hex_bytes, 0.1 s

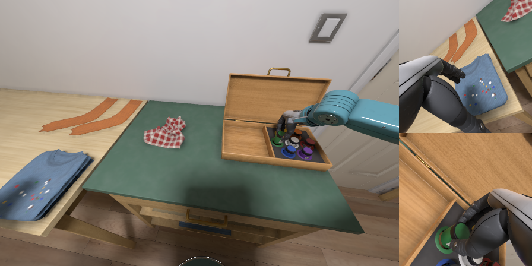R 338 386 386, 0 100 0, 14 0 99, 29, tips 16 24 124, 22 68 126, 4 68 125. L -495 267 62, 0 100 0, 12 0 -99, 96, tips 15 12 123, 21 -106 124, 4 -106 125. Base. Head -7 45. Camera 467, 0 70 71, 100 0 0

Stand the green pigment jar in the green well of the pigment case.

801800832800800800DAE800800800800800800800800800800800800800800800000800800800800800800800800800800800800800800
